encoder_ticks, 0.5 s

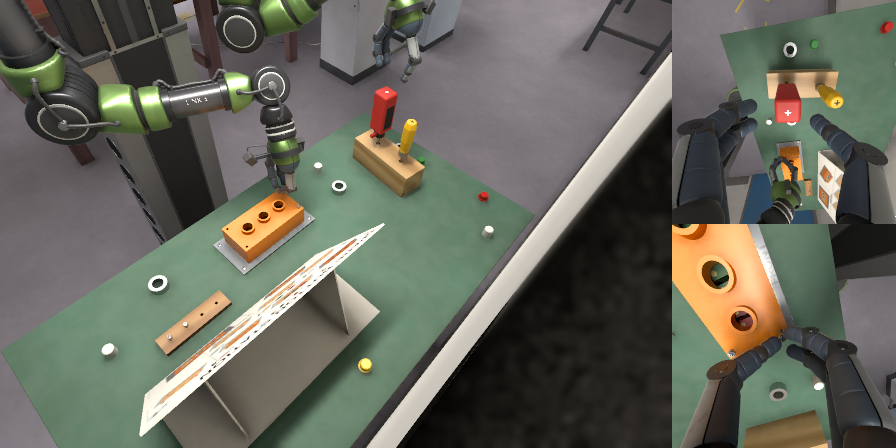R joints -63 -3 96 -33 -88 -103, 288 78 930, -12 -1 -99, -96 27 11, 4, tips 0 -11 144, 12 9 146, -12 9 145. L joints 43 -11 138 33 -100 137, 341 382 1130, 0 0 -100, 97 -24 0, 58, tips 0 38 145, 12 -37 147, -12 -37 147. Torso joints 816. Base. Camera 778 -320 1604, -38 48 -79, 73 68 6
1336,2010,3141,1670,1051,879,4,0,-11,144,12,9,146,-12,9,145,2537,1918,3613,2426,914,3605,58,0,38,145,12,-37,147,-12,-37,147,816,0,0,2048

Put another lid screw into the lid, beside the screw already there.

1335,2010,3135,1669,1056,883,1,0,-11,144,12,7,146,-12,10,145,2537,1918,3612,2426,914,3605,58,0,38,145,12,-37,147,-12,-37,147,816,0,0,2048
